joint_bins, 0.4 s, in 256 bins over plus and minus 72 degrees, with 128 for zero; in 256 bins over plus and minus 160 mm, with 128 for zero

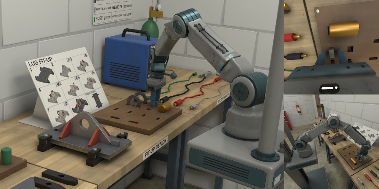R joints 12 57 -21 76 23 51 -48, 624 -260 861, 0 0 -100, -15 99 0, 38. Torso joints 549. Base. Camera -546 1505 1524, 55 -78 -29, -80 -59 6

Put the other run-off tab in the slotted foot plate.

128 128 128 128 128 128 128 0 128 128 128 128
